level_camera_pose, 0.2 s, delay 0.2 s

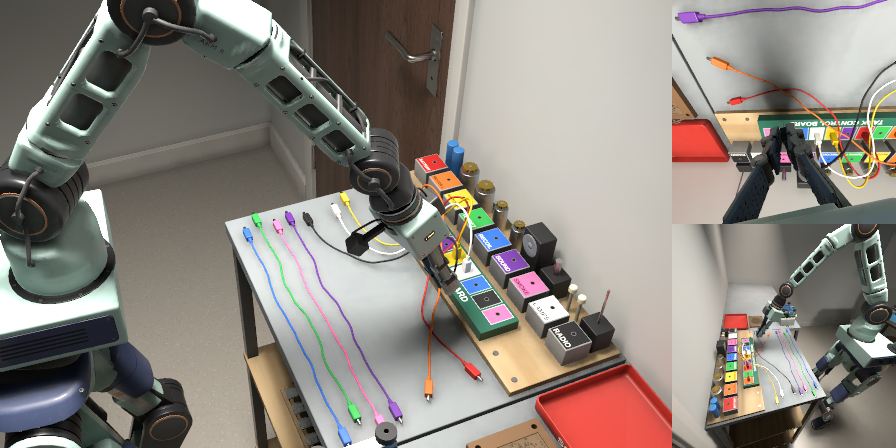R 166 898 865, 42 90 11, -53 14 83, 11. Base. Camera 1009, 0 67 74, 100 0 0
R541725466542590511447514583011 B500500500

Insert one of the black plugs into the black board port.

R551729470552583521460501592000
